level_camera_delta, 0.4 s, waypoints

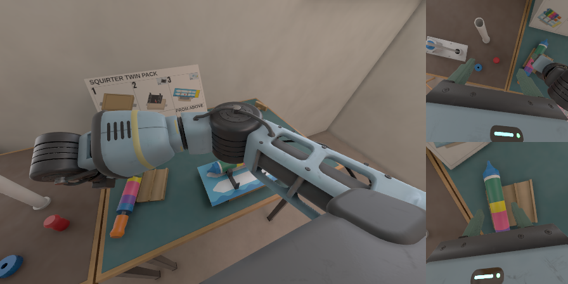R -268 386 239, -3 92 40, 100 -1 10, 60. L -421 192 97, -22 91 35, 92 7 39, 93. Base. Head -22 45. Camera 463, 0 71 70, 100 0 0

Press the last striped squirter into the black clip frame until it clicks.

R500507499499500508490 L500500500
